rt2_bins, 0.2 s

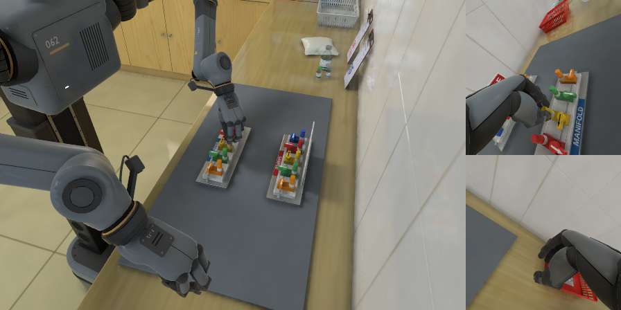R 611 -353 250, 1 1 -100, 100 3 1, 28, tips 17 24 123, 25 68 125, 6 69 124, -13 40 67. L 460 166 91, 0 -1 -100, -79 61 -1, 7, tips 17 -36 124, 25 -60 125, 6 -59 124, -13 -42 56. Base. Camera 786 -545 755, -29 66 -69, 92 40 0

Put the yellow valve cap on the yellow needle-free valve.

0 128 128 128 128 128 128 181 128 128 128 128 128 128 128 128 128 128 128 128 128 128 128 128 128 128 228 128 130 128 128 126 128 128 126 128 128 128 128 128 128 128
